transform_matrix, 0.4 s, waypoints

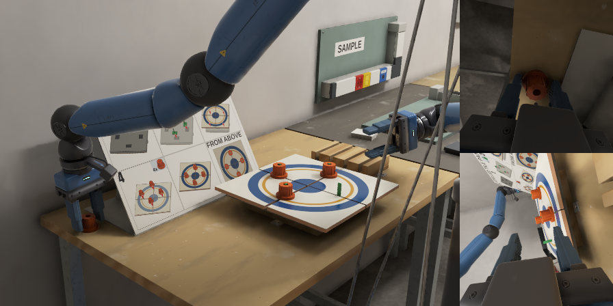R 402 -103 121, -1 98 -18, 0 -18 -98, 52. L 427 589 22, 4 -8 -100, 44 -90 9, 45. Base. Camera -712 697 579, 88 -34 -34, -36 -93 0
right matrix: 1.000 -0.002 -0.007 0.402 0.006 -0.184 0.983 -0.103 -0.003 -0.983 -0.184 0.121; gripper: 0.052
left matrix: 0.900 0.435 0.036 0.427 0.437 -0.896 -0.078 0.589 -0.002 0.086 -0.996 0.022; gripper: 0.045
base: 0.000 0.000 0.000

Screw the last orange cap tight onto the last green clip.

right matrix: 1.000 -0.001 -0.006 0.402 0.006 -0.184 0.983 -0.103 -0.002 -0.983 -0.183 0.121
left matrix: 0.899 0.435 0.037 0.427 0.437 -0.896 -0.077 0.589 -0.001 0.085 -0.996 0.022; gripper: 0.005
